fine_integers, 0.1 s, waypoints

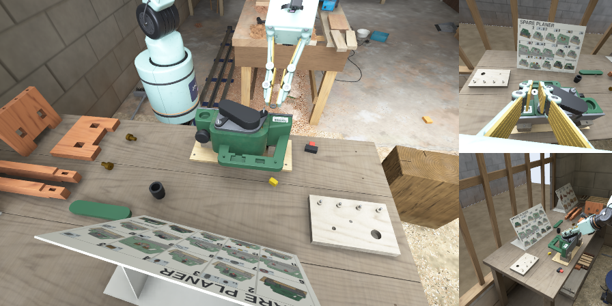R 561 -529 231, -11 -79 -61, -99 15 -2, 16. Camera 535 -1018 582, -13 62 -77, 99 16 -4
56058,-52889,23127,15197,-17873,7713,1627

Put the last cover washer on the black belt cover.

53751,-50216,21604,15059,-17991,7304,1435
